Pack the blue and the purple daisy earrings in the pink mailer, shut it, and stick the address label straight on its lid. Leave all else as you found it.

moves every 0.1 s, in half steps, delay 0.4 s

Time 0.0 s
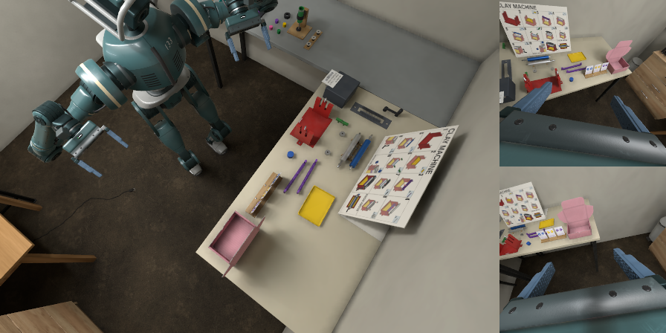C570 R379691324567557452443498418110e294717348 L492682417531558425408499462110e504701506

hold
B501499500
B502496501
B504492503
B507488504
B510485505
B512481507
B513478508
B515474509
B517471510
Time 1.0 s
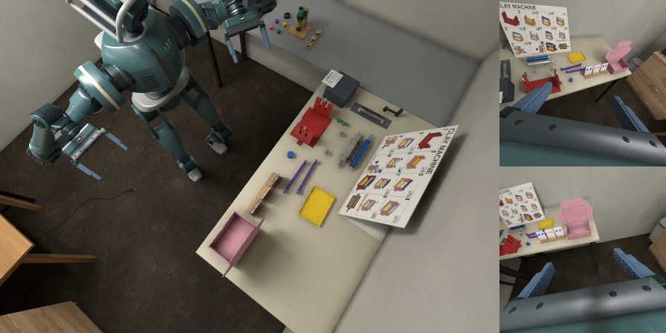C570 R379690320567557452443498418110e293717342 L491682414532558425408499461110e502701502

B519469511
B520467512
B522465512
B523463513
B523462513
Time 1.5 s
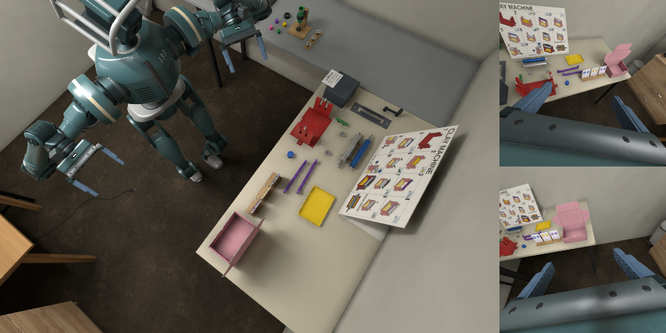C570 R379691307568557454446498416110e293717328 L488682404534558426409499458110e497701494

B523461514
B524461513
B524460514
B524460514
B523462513
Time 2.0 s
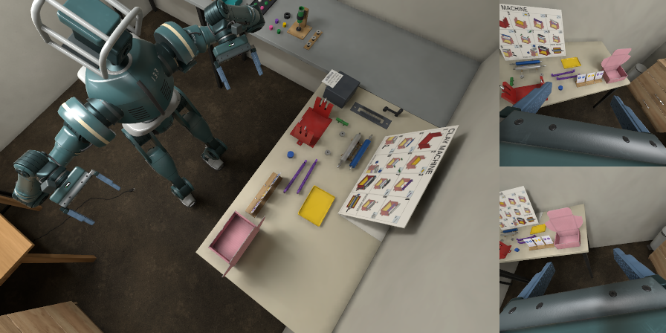C570 R380691283571557458450498413110e292717297 L484682386537558428411499454110e487701474

B523463513
B522464513
B521466512
B519468511
B518471510
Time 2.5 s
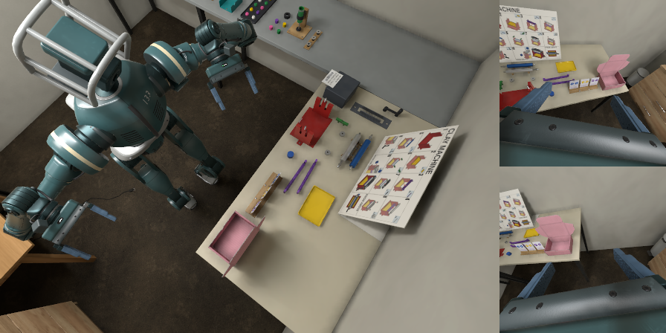C570 R381691259573557462454498411110e294717270 L481682368541558430414499449110e480701456

B516474509
B514477508
B512480507
B510483506
B508487505
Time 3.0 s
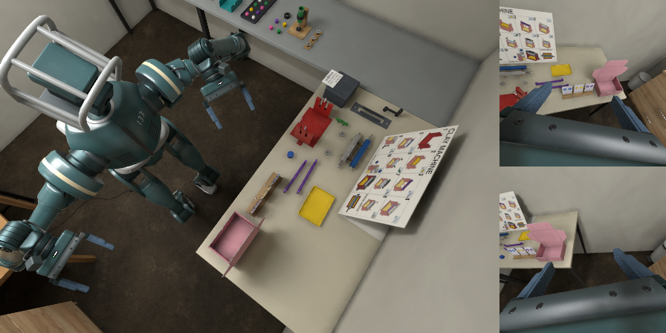C570 R384691240574557465458498409110e296717248 L479682353544558431416499446110e474701441

B505491503
B503494502
hold
hold
hold
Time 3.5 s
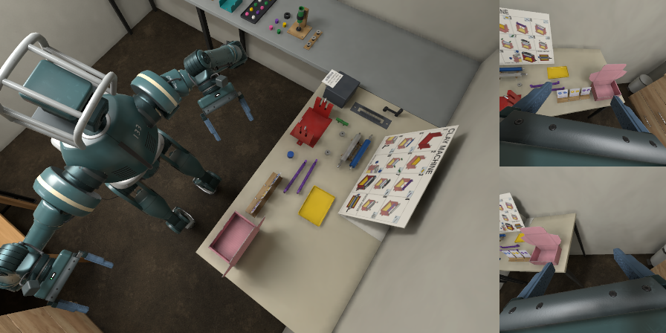C570 R386691230575557466460498408110e297717237 L478682344546558432417499444110e472701434

hold
R500506500 L500506500
R500518500e500516500 L500516500e500516500
R500530500e500530498 L500530500e503532495
R500542500e500542498 L500544500e502544498
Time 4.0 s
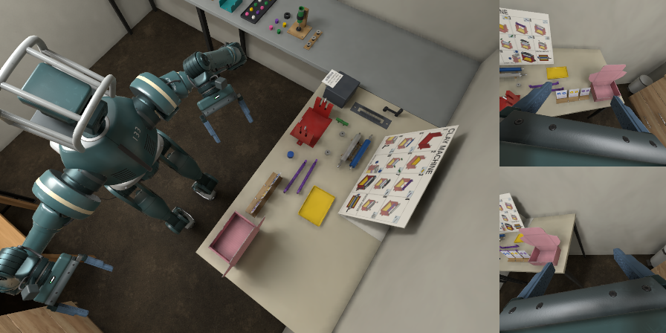C570 R386691229575557467460498408110e297717236 L478682344546558433417499444110e471701433

R500552500e501552504 L500554500e495548507
R500554500e499556506 L500554500e491546509
R500546500e500546502 L500546500e497542505
R500544500e500544500 L500544500e500542500
R500542500e500542500 L500542500e500544500
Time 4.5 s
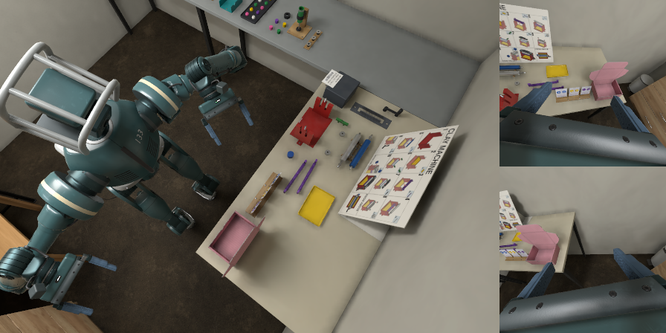C570 R386698229575557467460498408110e297726236 L478690344546558433417499444110e471709434

R500540500e500540500 L500540500e502540498
R500540500e500540500 L500540500e500540500
R500540500e500540498 L500540500e500540500
R500542500e500542500 L500542500e500542500
R500540500e500542500 L500542500e500542500
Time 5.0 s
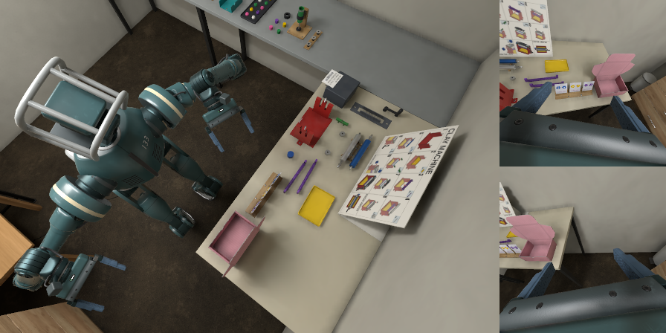C570 R386710229575557467460498408110e297736237 L478701344546558433417499444110e470719435

R500538500e500538500 L500538500e500540500
R500532500e499532496 L500532500e505536495
R500522500e501520492 L500522500e510530488
Le508518489
hold
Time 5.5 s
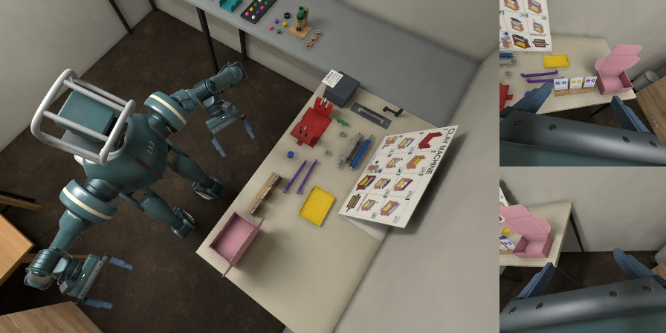C570 R386721229575557467460498408110e297749237 L478713344546558433417499444110e470732435

hold
hold
hold
R514506502499490496460 L508508497506510501460
R531510505499478490460 L513516494510520502460
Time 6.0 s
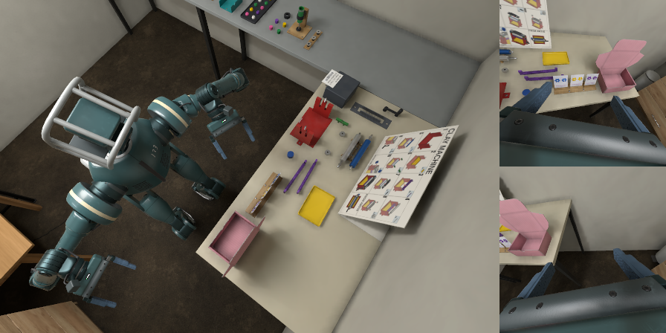C570 R386725229575557466460498408110e297751236 L478717344546558432417499444110e472736433

R544514508500470486460 L519524491515528506460
R548516509500466484460 L521526493517530506460
R550516511499464482460 L523528492519532505460
R550516511499464482460 L523528492519534505460
R550516511497464482460 L523526492519534505460
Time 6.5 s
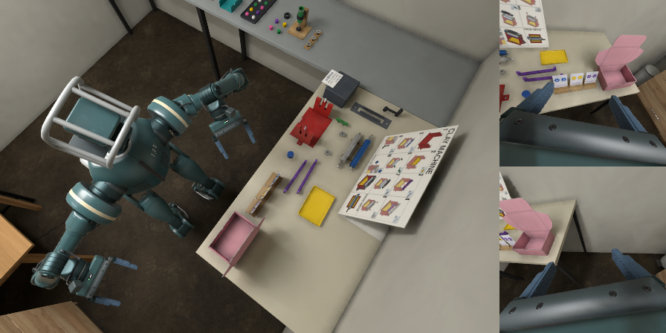C570 R390726230581553474470499405095e297755238 L480719343539562432413501452094e472737433

R550516511497464482463 L523526492519534505466
R548516511499464482500 L523526492519532503500
R548516511500462484500 L523526494519532503500e517496467
R548514511498462486500 L523526494521532505500e515482478
R548510511496462488500 L524526496519532505500e513474480
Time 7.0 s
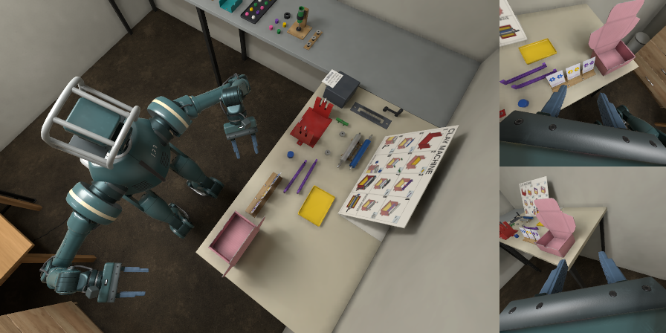C570 R404731232592540502502500400050e299761239 L486726341514575435402502480049e475741426

R546506511493466495500 L524524496517530504500e511476482
R544502512490468501500 L522520497515528504500e510476484
R538498510489472506500 L518518497515524504500e511474480
R533494507489478510500 L516518498515522504500e511478478
R529492506488482514500 L518518497512522502500e511484476
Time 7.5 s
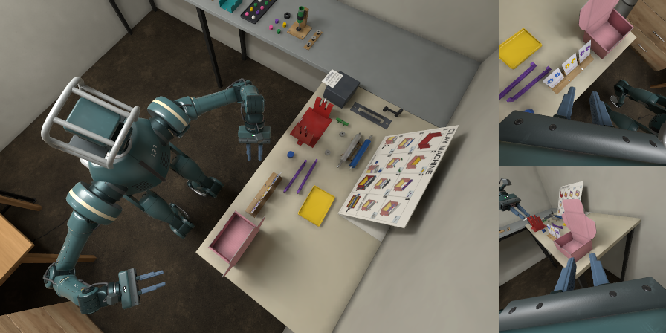C570 R417734235590529533536496407027e306757232 L492733340493585448401498510028e479737419

R529488508485482519500 L520516499512524502500e511478476
R531482507481484523500 L522520499515528504500e512472472
R533476507478484528500 L524522498519530505500e513472464
R533472505476484528500 L526524498519532505500
R533474505476484528500 L526522498517530504500
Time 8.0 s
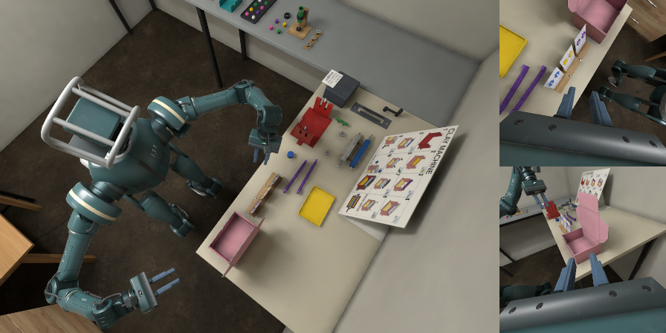C570 R426733237578541548556491417027e322750223 L497738339480591463405492531028e482731413

R531474503478484530500e562472493 L522518499515524504500e506466471
R531472503478484530500e602446503 L514510500510516502500e500462486
R531472503476484530500e599434509
R541476504476484530500e583418516 Le500494500
R550484495478486526500e570412522
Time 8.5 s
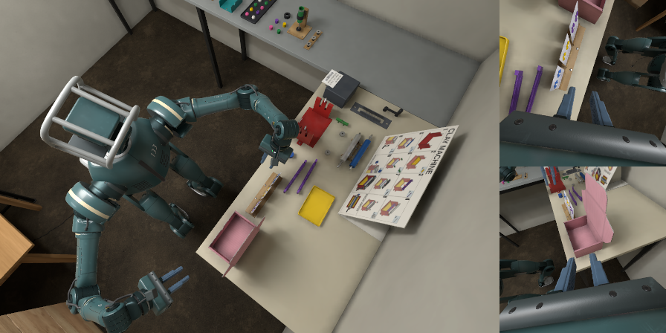C570 R434727239557567547569492428027e350739218 L503743338468593484418481554028e485725403

R563496488483488521500e565418529
R574516481490492514500e559436531 L500502500
R575524476495496507500e553454532
R561526479e542476526
R542520486e529494518
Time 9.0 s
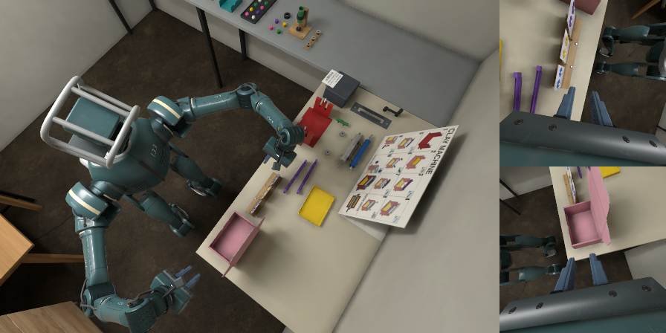C570 R445721239530587538580498440027e372719223 L504744338467594489421479557028e485722402

R521510493
hold
hold
hold
R500502500 L516506485e500492488
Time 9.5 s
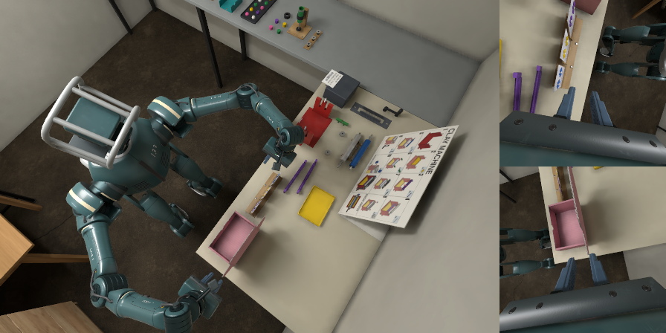C570 R460726234525590536581501442027e382713229 L504744338467594489421479557028e485722402

L532514471e505482465
L543520461e502476457
L543526461500500498500e501476455
L526530470e501484469
L507534481
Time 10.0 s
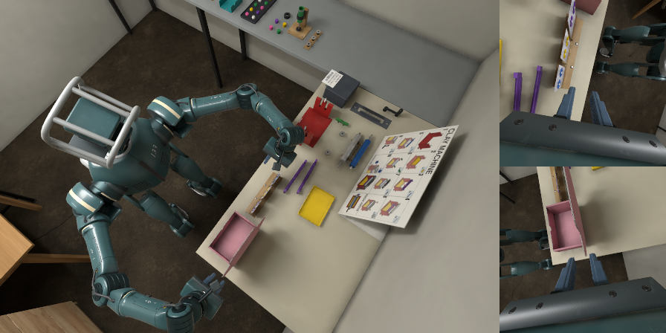C570 R460726234525590536581500442027e382713229 L506745337467594488421479557028e485720399

L497536490
L493534495
L493520497
hold
hold
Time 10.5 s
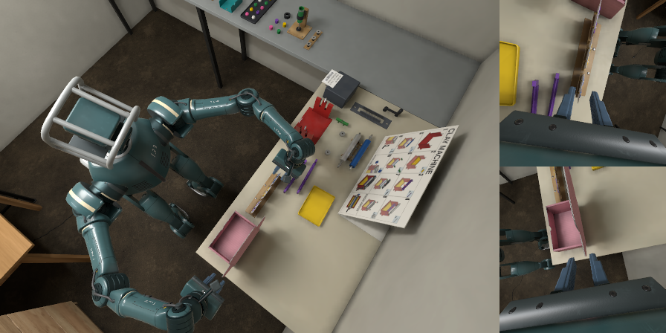C570 R460726234525590536581500442027e382713229 L513753329467594489421479557028e486718392

L500500502500500500472
hold
L500500500
hold
hold
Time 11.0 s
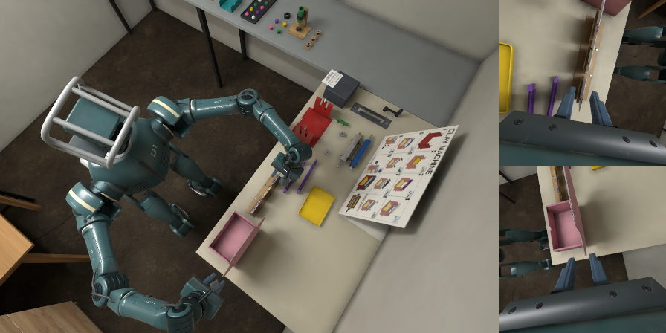C570 R460726234525590536581500442027e382713229 L512756328467594488420479557028e486720393

hold
hold
hold
L504478497
L507454495
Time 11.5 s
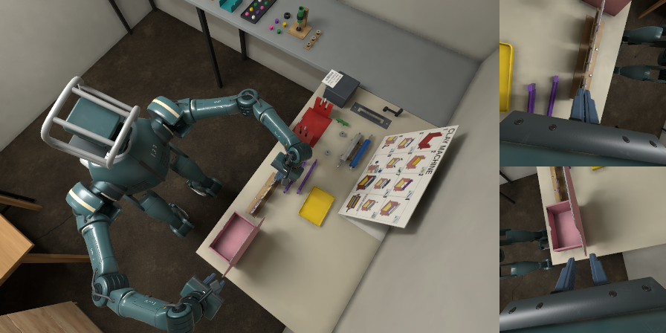C570 R460726234525590536581500442027e382713229 L512756328467594489420479557000e486720393

L505432495497500496500
L502424498495500493500
L500410498492500487500e489446506
L493408495490500485500e486442512
L470432472485500480500
L450470447482500474500
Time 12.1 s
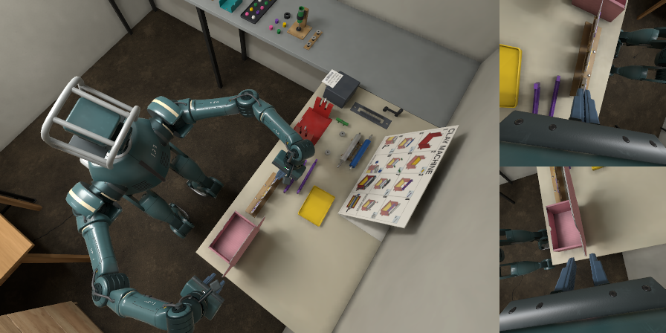C570 R460726234525590536581500442027e382713229 L513746328469594487420481557001e485714391

L434502427480502473500
L427516420478502473500
L423522419478500473500
L423522417478500473500
L425520418480500473500
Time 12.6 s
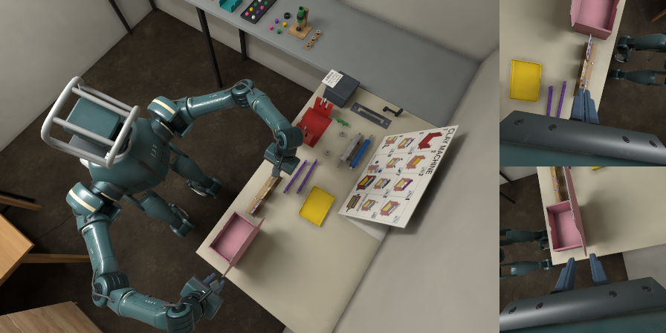C570 R460726234525590536581500442027e382713229 L507730322484596477419500558000e483706395

L425520418480502473500
L423520419477502471500
L423520419477500471500
L423520419478500473500
L425516420480502473500
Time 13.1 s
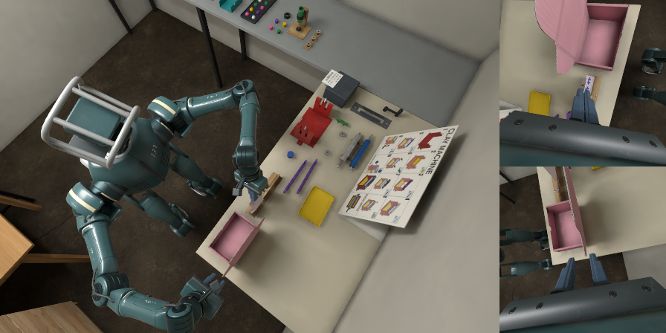C570 R460726234525590536581500442027e382713229 L486735298511590458424535555000e484707392

L433516429480502475500
L440512436483500478500
L454510452487500484500
L469506468490500489500
L485504484495500495500
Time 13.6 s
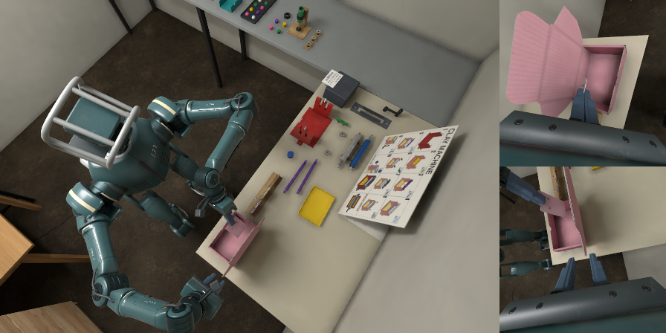C570 R460726234525590536581500442027e382713229 L468740279530577443436560547000e482705377

hold
hold
hold
hold
L508522497
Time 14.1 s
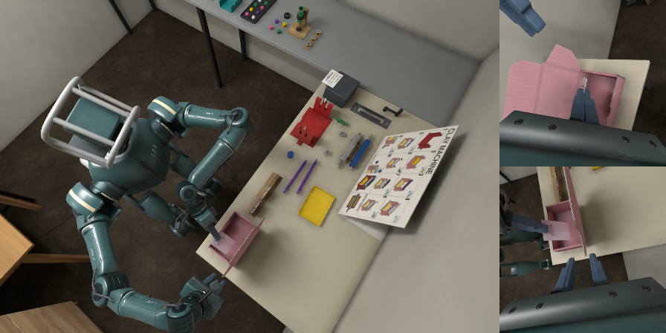C570 R460726234525590536581500442027e382713229 L457742267540566436445573540000e479705363

L516546496e504518497
L523560492500498500500
L523562492
L517554493502498500500
L511544494
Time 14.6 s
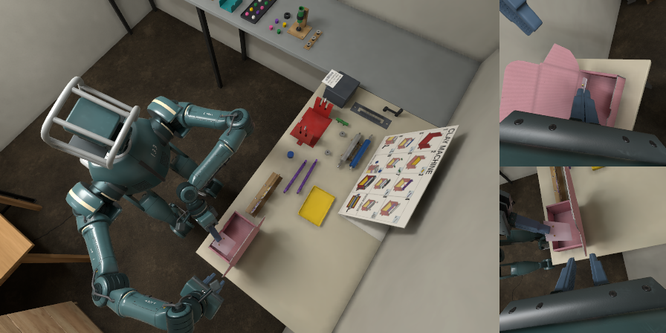C570 R460726234525590536581500442027e382713229 L458745267540566436445573541000e479706363

L507534495
L506530497500500500513
hold
L500506500
hold
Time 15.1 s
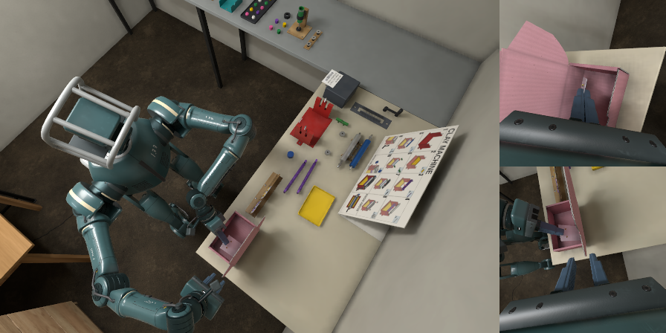C570 R460726234525590536581500442027e382713229 L463760265541566437444573541000e481714362

hold
hold
L494482511
L487462522
L482440527
L486432528500500502515
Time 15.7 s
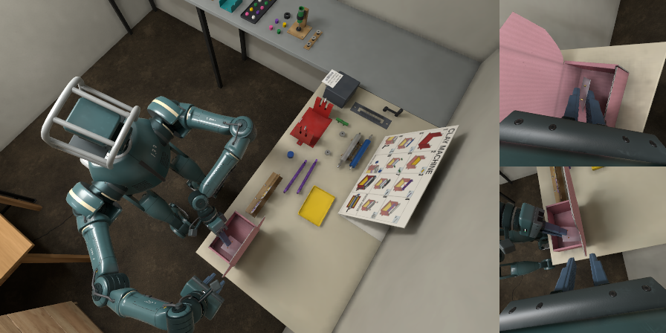C570 R460726234525590536581500442027e382713229 L463762265541566437444573540013e481715362

L495438535505500509500
L509454545511502519500
L522476551514502528500e509488561
L530494552517502534500
L532502552520502535500
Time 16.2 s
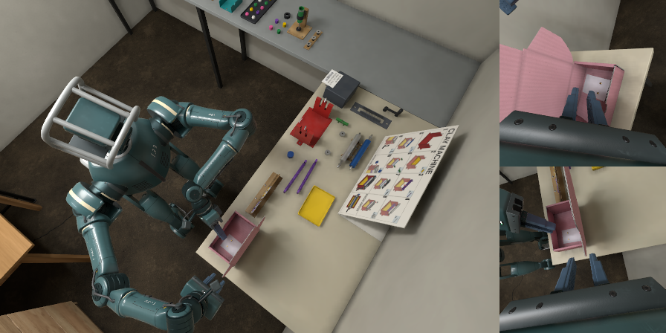C570 R460726234525590536581500442027e382713229 L460748272539568438443571541026e481708368

L530502552520502535500
L530502552518500536500
L530502554518500536500
L530500554520502535500
L530498554520502535500
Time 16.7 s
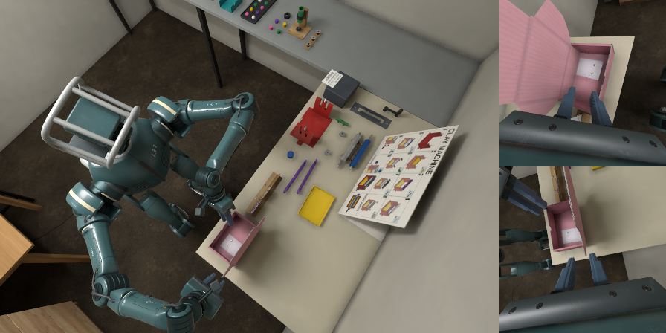C570 R460726234525590536581500442027e382713229 L467745286515585449427544551028e484709384

L530498552520502535500
L530498552519502534500
L530498552519502534500
L530498550517500532500
L524498541514500526500
